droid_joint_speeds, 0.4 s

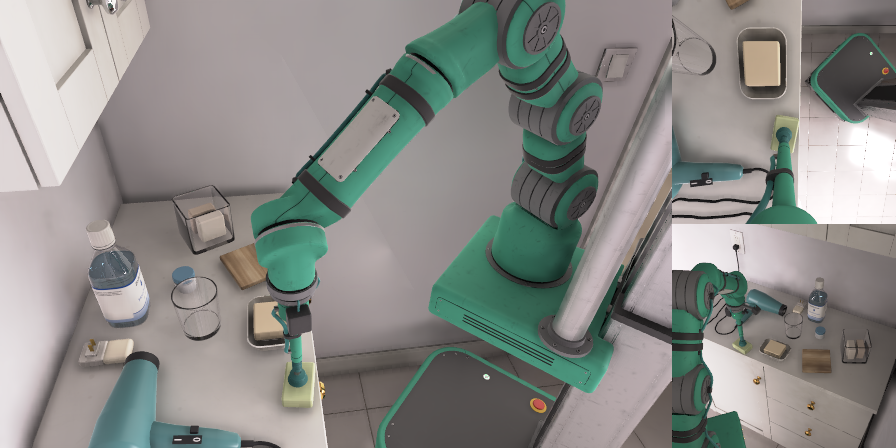R joints -67 23 11 96 -15 58 -93, 267 499 24, 0 0 -100, -58 -81 0, 0. Torso joints 535. Camera -50 838 703, 46 -64 -61, -80 -60 2

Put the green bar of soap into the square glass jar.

[-0.01, -0.22, -0.02, 0.12, 0.00, -0.06, 0.14, 1.00, 0.000]
